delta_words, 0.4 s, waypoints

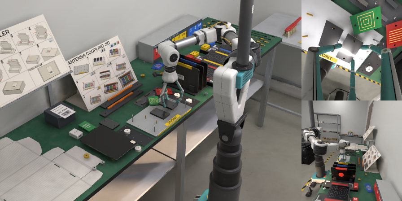R 98 1334 2006, 1 100 0, 62 0 78, 67, tips 0 -44 199, 31 22 199, -31 22 199. Base. Camera 1368, 0 55 84, 100 0 0

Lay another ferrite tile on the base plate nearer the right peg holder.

R down 9 ccw 1 tipleft 1 close 14t500514499i492491498m508491498
